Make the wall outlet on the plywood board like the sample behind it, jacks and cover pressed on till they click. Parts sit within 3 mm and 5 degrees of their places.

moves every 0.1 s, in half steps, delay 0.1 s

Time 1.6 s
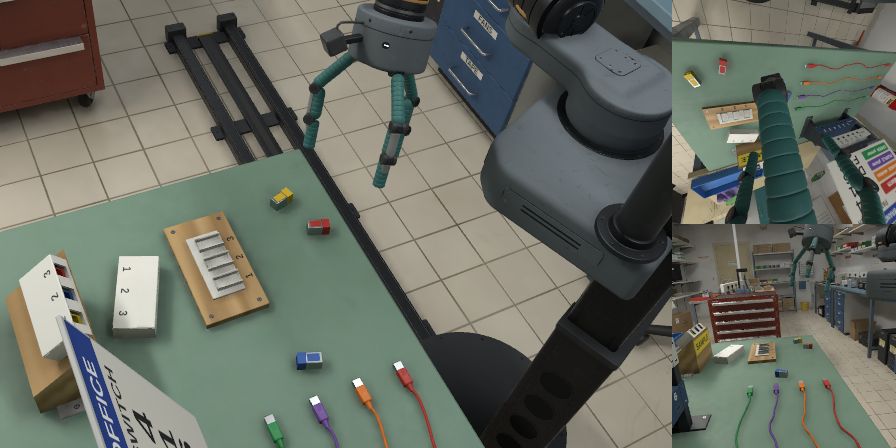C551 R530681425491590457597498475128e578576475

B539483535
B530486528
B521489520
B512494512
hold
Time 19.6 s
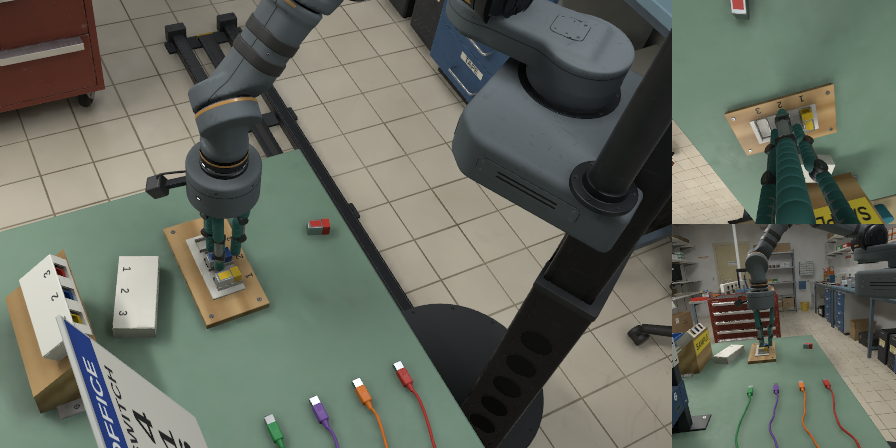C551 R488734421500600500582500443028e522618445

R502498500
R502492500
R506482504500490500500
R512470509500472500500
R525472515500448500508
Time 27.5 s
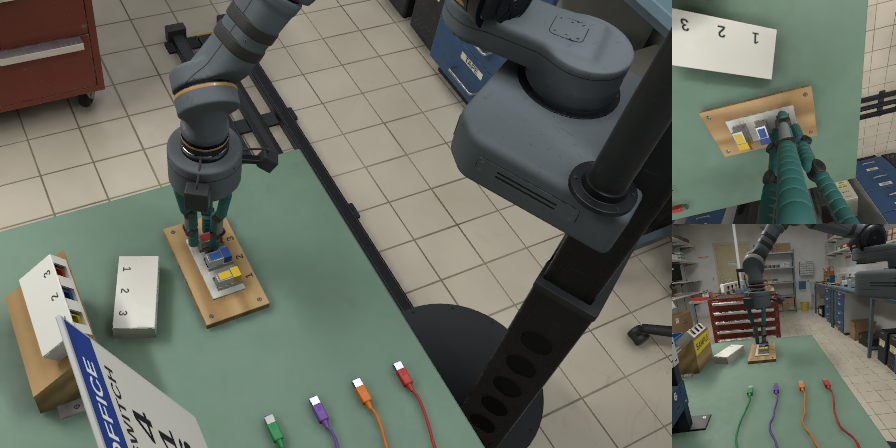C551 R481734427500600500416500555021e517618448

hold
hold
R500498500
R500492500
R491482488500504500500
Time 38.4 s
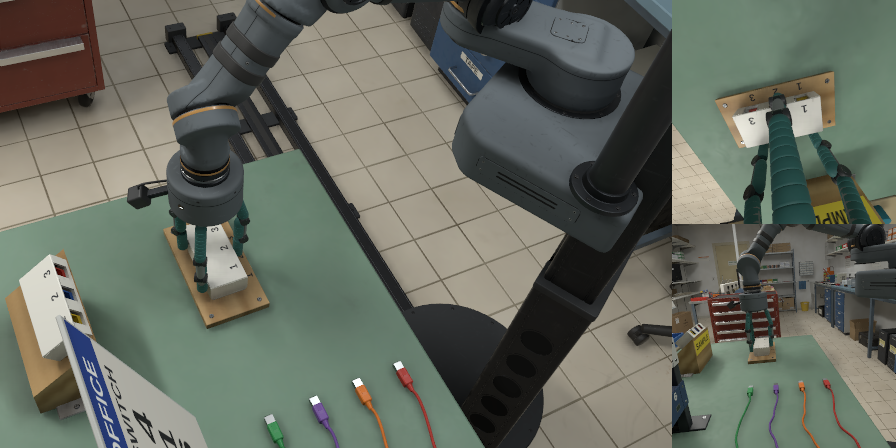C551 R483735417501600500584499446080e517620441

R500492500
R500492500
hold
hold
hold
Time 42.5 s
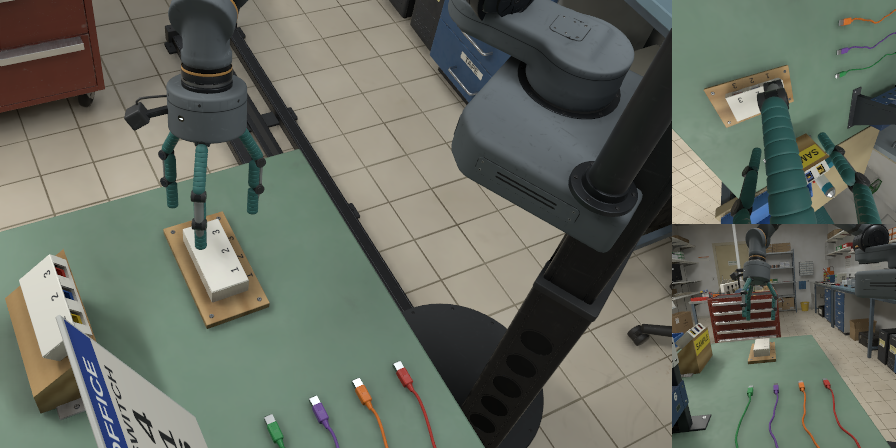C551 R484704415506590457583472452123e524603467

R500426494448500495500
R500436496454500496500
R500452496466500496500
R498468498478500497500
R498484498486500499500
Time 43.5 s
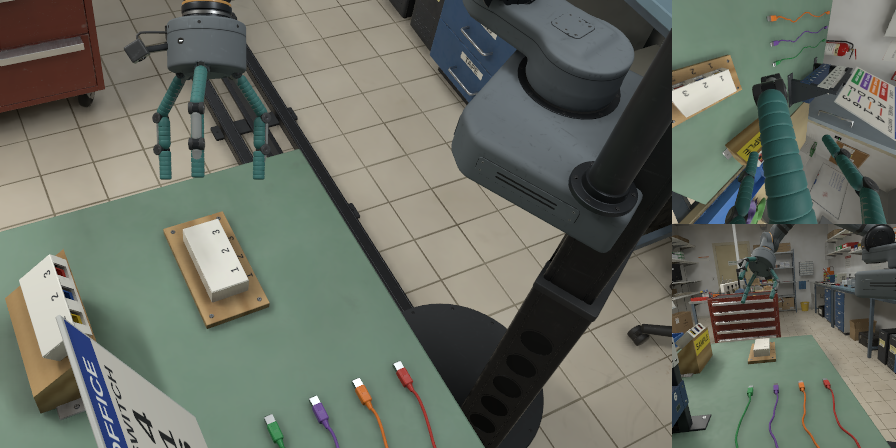C551 R483686413509564424581451468127e525605480

hold
hold
hold
hold
hold
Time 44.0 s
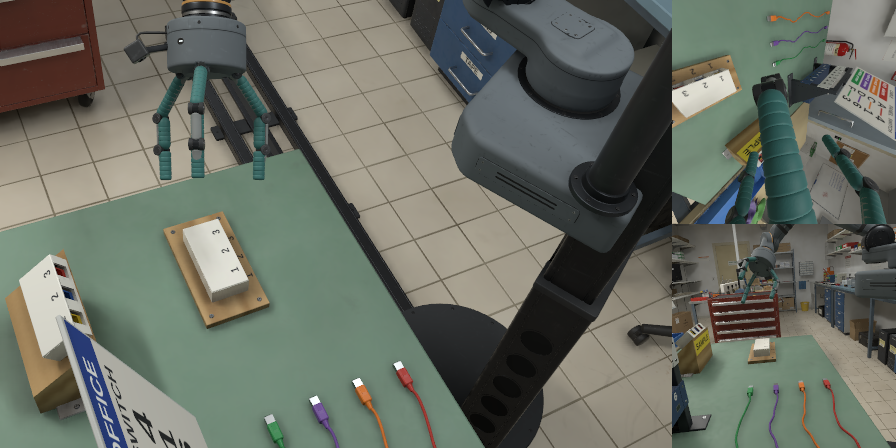C551 R483686413509564424581451468127e525605480

done
